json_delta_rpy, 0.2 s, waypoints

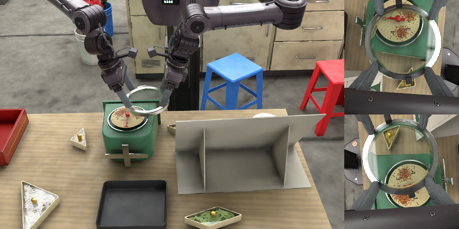R 429 -167 203, -2 36 -93, 100 3 -1, 85. L 424 -54 203, 2 -36 -93, -100 -4 0, 86. Base. Camera 1430 38 921, -78 -5 -62, -4 100 -3

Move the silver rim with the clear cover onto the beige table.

{"right": {"position": {"x": -16.0, "y": 55.6, "z": 2.3}, "rotation": {"roll": 1.0, "pitch": -0.1, "yaw": 0.4}, "grip": 0.77}, "left": {"position": {"x": -15.8, "y": 45.3, "z": 2.3}, "rotation": {"roll": -0.9, "pitch": 0.0, "yaw": -0.1}, "grip": 0.77}, "base": {"forward": -0.2, "left": 0.1, "turn_left": 0.0}}
